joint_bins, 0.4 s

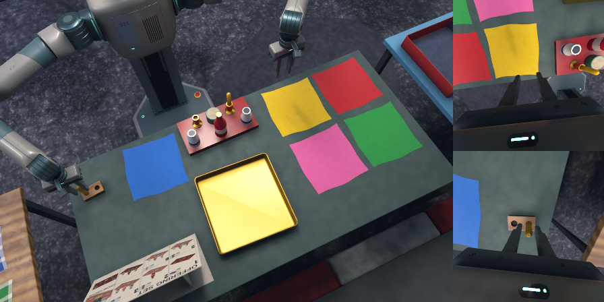R joints 94 70 -104 101 -91 80 -149, 554 -486 81, 0 0 -100, 0 -100 0, 36. L joints 86 75 -70 115 96 -105 41, 484 458 227, 1 0 -100, 0 -100 0, 44. Torso joints 679. Base. Camera 1146 -39 1274, -38 13 -92, 41 91 -4

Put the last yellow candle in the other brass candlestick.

128 128 128 128 128 128 128 63 128 128 128 128 128 128 128 87 128 128 128 128
